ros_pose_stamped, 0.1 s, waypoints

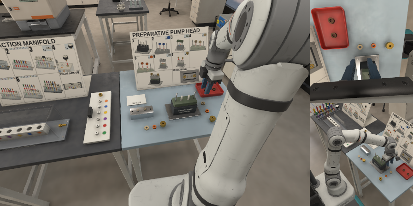R 473 -163 961, -1 0 -100, -100 -4 1, 30. Camera 2 139 1423, 67 -9 -74, -14 -99 0
pose: {position: {x: 0.4733, y: -0.1625, z: 0.9613}, orientation: {x: 0.720, y: -0.694, z: -0.002, w: 0.002}}
gripper: {position: 0.0299}

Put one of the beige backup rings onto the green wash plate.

pose: {position: {x: 0.4774, y: -0.1771, z: 0.9161}, orientation: {x: 0.720, y: -0.694, z: 0.004, w: -0.001}}
